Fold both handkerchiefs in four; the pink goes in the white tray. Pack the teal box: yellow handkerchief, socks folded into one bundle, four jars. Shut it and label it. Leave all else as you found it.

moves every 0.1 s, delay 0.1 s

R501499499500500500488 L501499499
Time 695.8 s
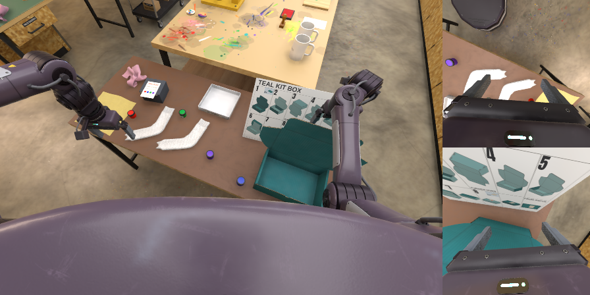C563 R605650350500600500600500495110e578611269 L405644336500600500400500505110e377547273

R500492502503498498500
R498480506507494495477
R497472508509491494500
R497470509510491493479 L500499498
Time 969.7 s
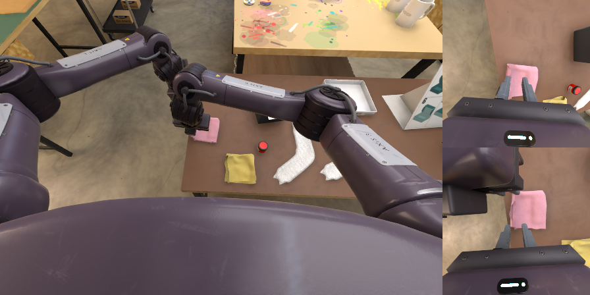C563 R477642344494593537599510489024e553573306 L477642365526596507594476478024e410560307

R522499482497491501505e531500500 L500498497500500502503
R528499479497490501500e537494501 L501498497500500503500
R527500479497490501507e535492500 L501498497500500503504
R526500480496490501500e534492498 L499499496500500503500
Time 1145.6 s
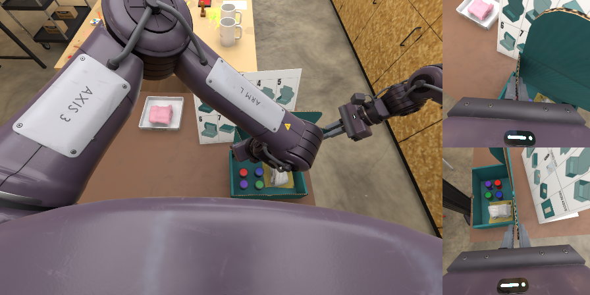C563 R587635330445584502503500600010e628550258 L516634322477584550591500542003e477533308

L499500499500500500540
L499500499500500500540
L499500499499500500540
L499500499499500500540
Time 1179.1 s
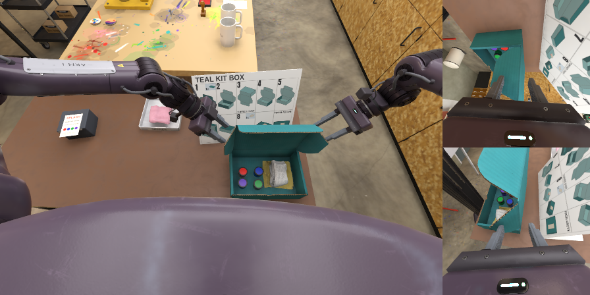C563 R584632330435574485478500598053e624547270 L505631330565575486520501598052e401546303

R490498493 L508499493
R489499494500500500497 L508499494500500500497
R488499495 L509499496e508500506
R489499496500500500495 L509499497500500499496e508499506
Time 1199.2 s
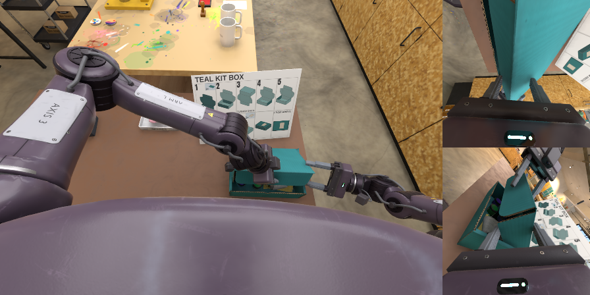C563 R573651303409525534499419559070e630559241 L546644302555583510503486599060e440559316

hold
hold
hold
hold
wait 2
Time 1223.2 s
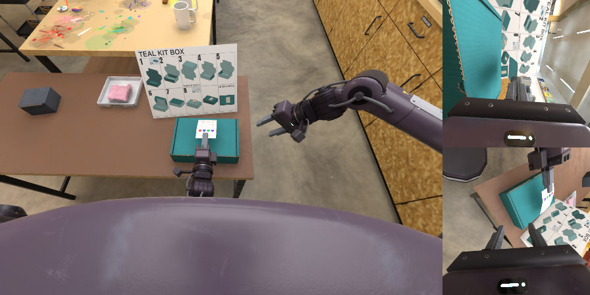C563 R534632338451585519420447528048e619568272 L487647340502510599500401510000e421618241

R462510519504495485496 L502504500
R461512519503494485500 L501503499
R461513519503494486497 L501502499
R462513519504494486500 L501503499
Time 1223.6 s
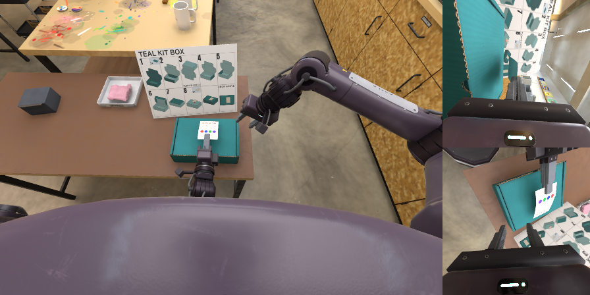C563 R517637347469593520408465519041e600571292 L488648340503510599500401510000e422618241

R463514519504495485496 L501503499
R463513519504495485500 L502503499
R462513519504494486497 L502502500
R462513519504494486500 L502502500
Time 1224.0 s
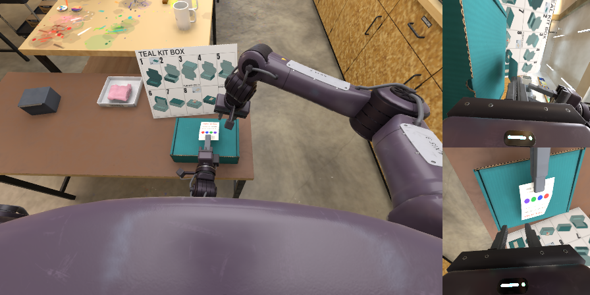C563 R501643356488597523401485509034e574570306 L489650340503510599500401510000e424619241

R463513518504495485500 L502503499
R474509512503496490500
R489503504
R501500500500500500500
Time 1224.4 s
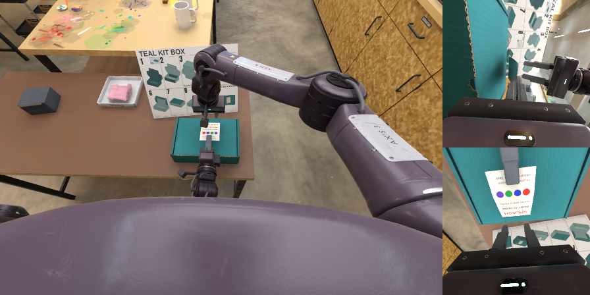C563 R491647362501597526400500502034e554567308 L490651340503510599500401510000e426619241

hold
hold
hold
hold
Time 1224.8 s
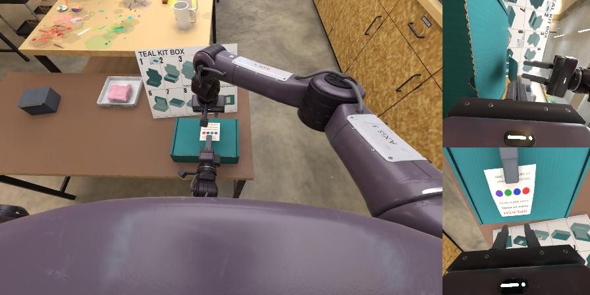C563 R490647362501597526400500503034e553567308 L490651340503511599500401511000e425619241

hold
R502499498
hold
hold
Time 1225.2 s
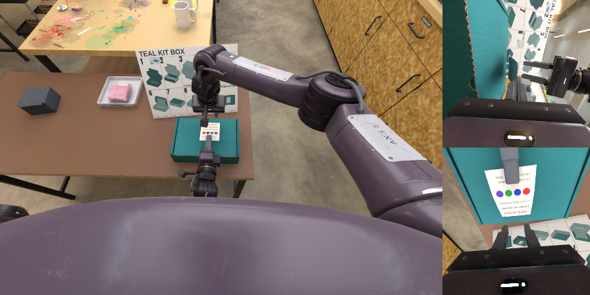C563 R491647362501597526400500503034e553567308 L490651340503511599500401511000e425619241

hold
R500504499 L500503500
R500508499 L500507501
R501510499 L500509501
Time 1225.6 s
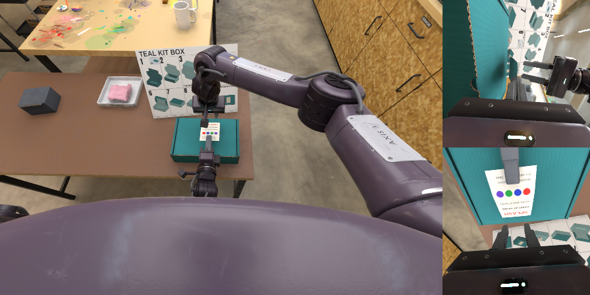C563 R491649362501597525400500503034e553568308 L489653340503511599500401511000e425619242

R501509499 L500508501
R500507499 L500506499
R500506499 L501504498
R501505499 L501504497
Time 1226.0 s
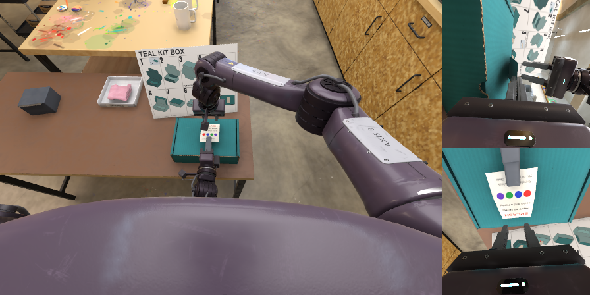C563 R491653362501597526400500503034e552569308 L489656340503510599500401510000e427619242

R501505498 L500504497
R501505498 L500504496
R501505499 L500504496
R501505499 L501504497
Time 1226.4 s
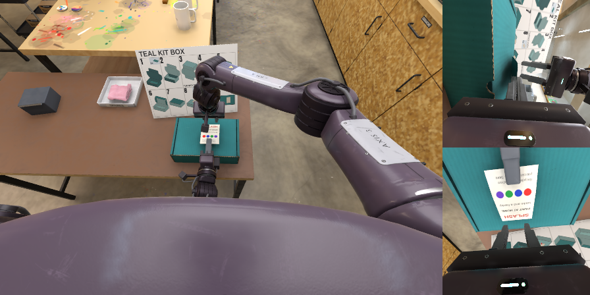C563 R491656362501597525400500503034e552571307 L489658339503510599500401510000e427620241

R500505499 L501504498
R500504499 L500504498
R501504499 L500504497
R501504499 L501503497
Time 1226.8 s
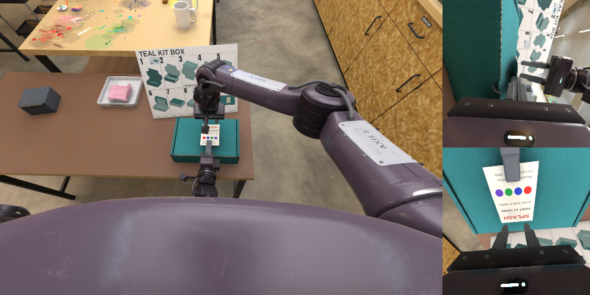C563 R491658362501597526400500503034e551572307 L489660339503511599500401511000e428620241

R500504498 L501503498
R500502498
hold
hold
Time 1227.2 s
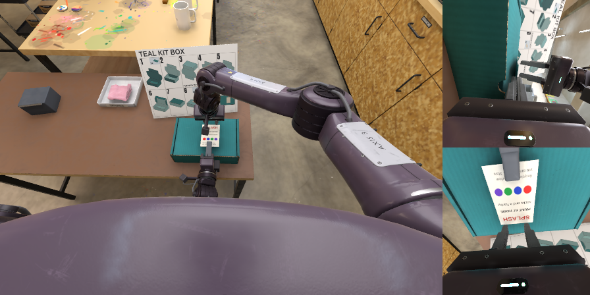C563 R491660362501597526400500503034e551572307 L489661338503511599500401511000e428620240

hold
hold
R502499499 L501499499
L502499499
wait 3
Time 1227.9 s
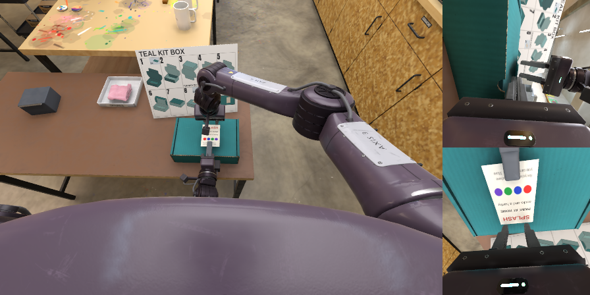C563 R491660362501597526400500503034e551572307 L490661338503511599500401511000e429620241

R500502499
R499506498
R499507498
R500506499
R501504499
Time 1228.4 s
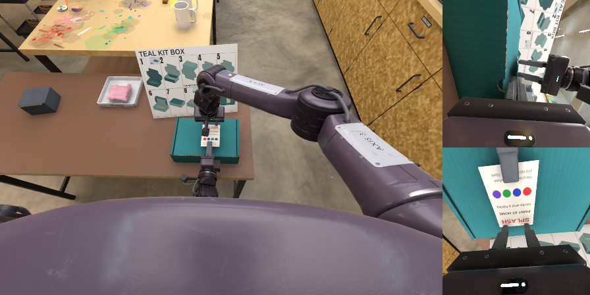C563 R490662362501597526400500503034e550573306 L490661338503511599500401511000e429620241

R501503498
hold
R501502499
hold
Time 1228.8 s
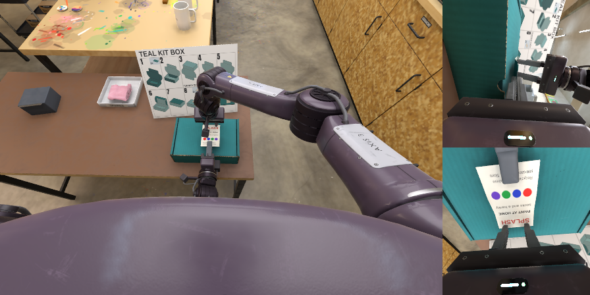C563 R490663362501597526400500503034e550574306 L490661339503511599500401511000e429620241

hold
hold
L500498499500500500514
L500497499
L500496499
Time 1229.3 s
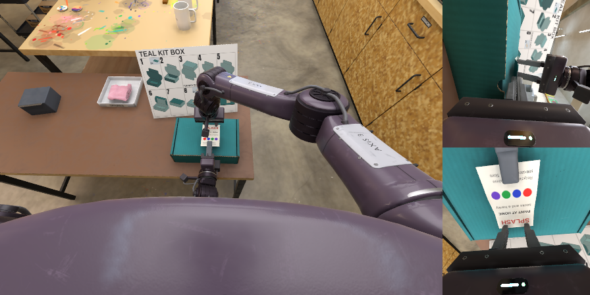C563 R490663362501597526400500503034e550574306 L490660339503511599500401511000e428620241

L500496499
L500495499
L500496499
L500497499
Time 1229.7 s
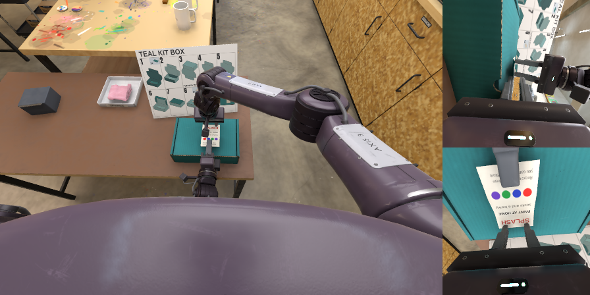C563 R490663362501597526400500503034e550574306 L490659339503511599500401511014e428620241

L500498497
L500499494
L500499491
L500498488
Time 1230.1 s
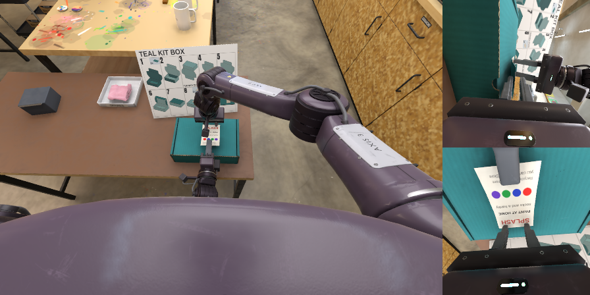C563 R490663362501597526400500503034e550574306 L489658337503511599500401511014e427620240

L500498484
L500498480
L500496478500500500504
L497494476e495496479
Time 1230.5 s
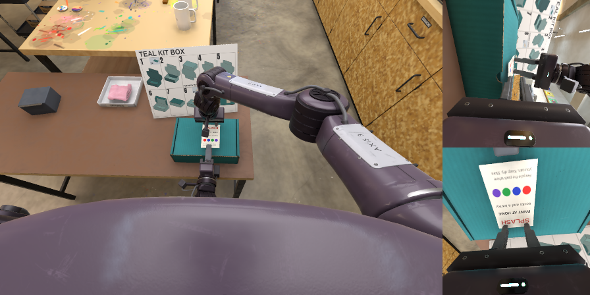C563 R490663362501597526400500503034e550574306 L489658330503511599500401511014e425619235

L494492476e494494476
L495494485e495496486
L498498495
hold
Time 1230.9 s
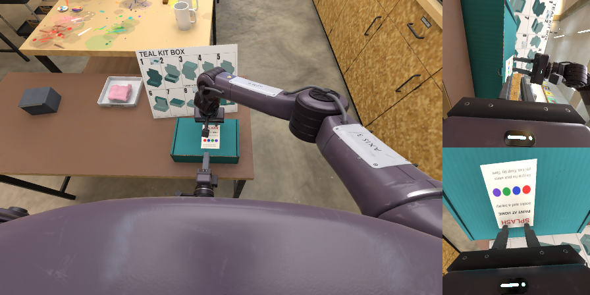C563 R490663362501597526400500503034e550574307 L487655323503511599500401511018e423617229

hold
hold
hold
R501498499 L499498499
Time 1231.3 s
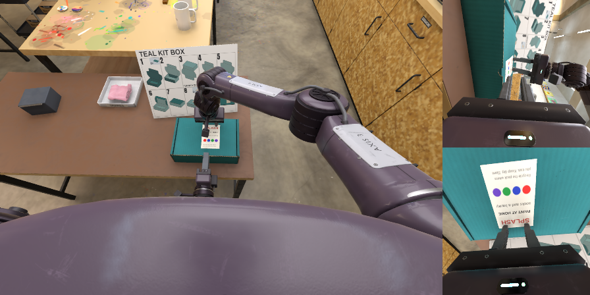C563 R490663362501597526400500503034e550574306 L487655322503511599500401511018e423617229

R501494497 L497497499500500500504
R501494487 L494496497
R500497478 L491495496501500500508
R501502482 L488494495
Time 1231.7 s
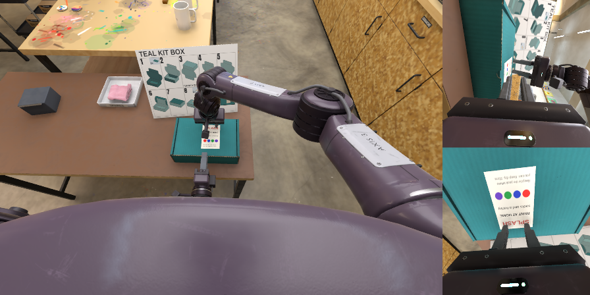C563 R490662357501597526400500503034e553574306 L484654321503511599500401511018e420616228

R501505493 L485492495500500500514
R500505499 L482491495
R500503500 L480490495500500500507
R500502499 L479490493
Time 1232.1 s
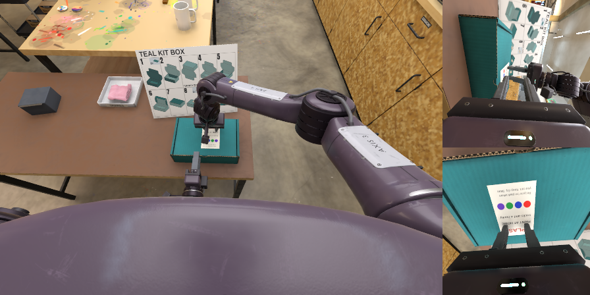C563 R490663356501597526400500503034e554575306 L477650320503511599500401511039e412613227

R500501499 L478490493500500500506
R500497499 L478489494e480486494
R500493497 L478489494501500500506
R501493488 L479489493
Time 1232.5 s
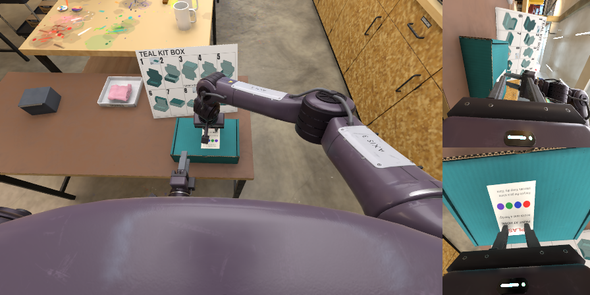C563 R490662355501597525400500503034e554575306 L467646317503511599500401511051e403606224

R501497479 L480489493500500500505
R501503483 L482490494e485486494
R501506493 L484492495501500501503e490488490
R501506499 L487493496
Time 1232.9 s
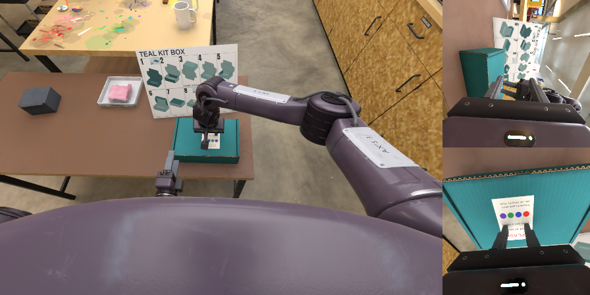C563 R490663350501597526400500503034e557576306 L458642315503511599500401511059e396600222

R501503499 L490494497500500500500
R501502499 L493496497
L496498498
hold
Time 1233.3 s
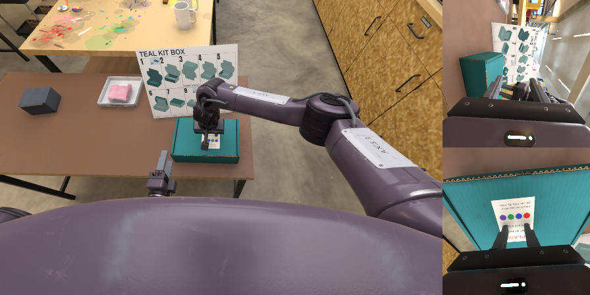C563 R490663350501597526400500503034e557576306 L455640314503511599500401511059e393597222

hold
L501499499
hold
R501501499
R501497499
R501493497
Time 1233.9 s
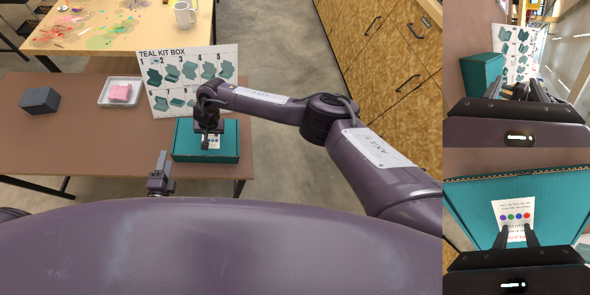C563 R490663350501597526400500503034e557576306 L455640314503511599500401511059e393597221

R500493488
R500497479
R501502483
R501506493
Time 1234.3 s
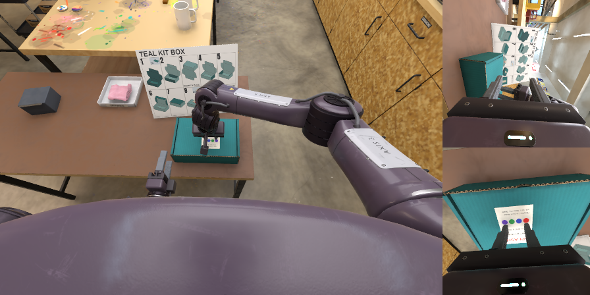C563 R490662344501597526400500503034e559577305 L455640314503511599500401511059e393597221

R501506499
R500504500
hold
R501501499
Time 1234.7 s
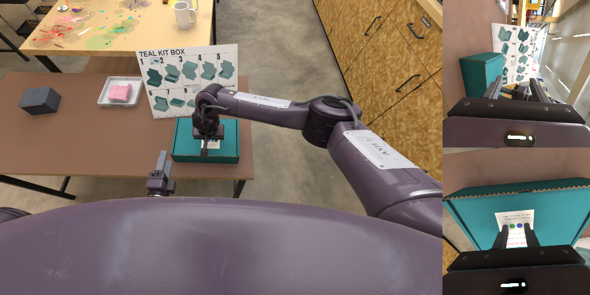C563 R490664344501597526400500503034e558578305 L455640314503511599500401511059e393597222

R501496499
R501492497
R500493488
R500497479
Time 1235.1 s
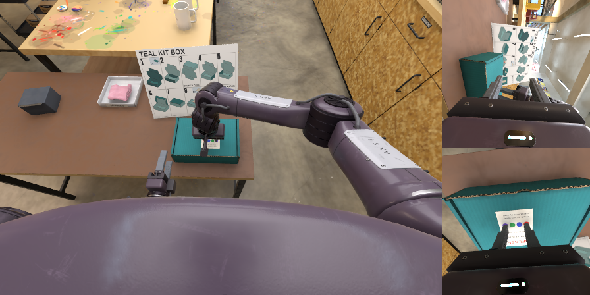C563 R490662341501597526400500503034e560577305 L455640314503511599500401511059e393597221

R501503483
R501507494
R501506499
R501503500
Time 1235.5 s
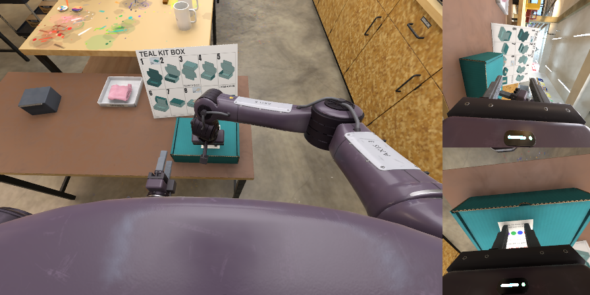C563 R490664338501597526400500503034e560579304 L455640314503511599500401511059e393597221

R501501499
hold
hold
R501495499
R501488499500500500510
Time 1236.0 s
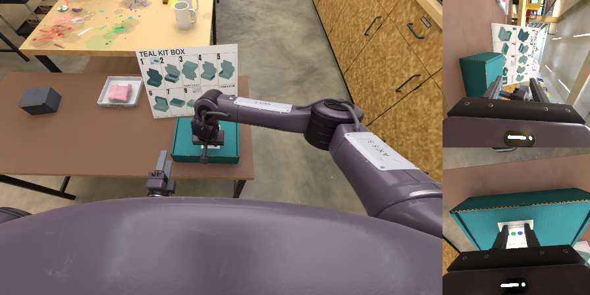C563 R490663338501597525400500503034e560579304 L455640314503511599500401511059e393597221

R502480498e501484507
R505476494500500500517e504477509
R513474489e512474509
R522475485500500500514e520471508
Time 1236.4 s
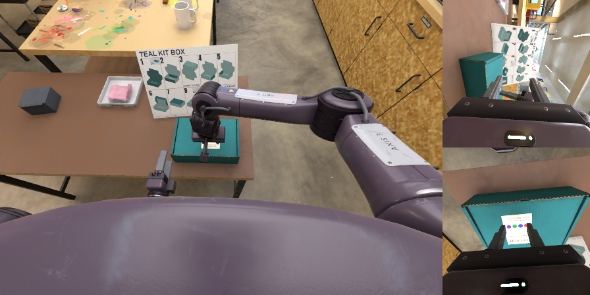C563 R493654335501597526400500503051e563570307 L455640314503511599500401511059e394597221

R527474483e523468506
R528472482500500500508e523465504
R528472481e522461502
R528472481500500500507e523461499
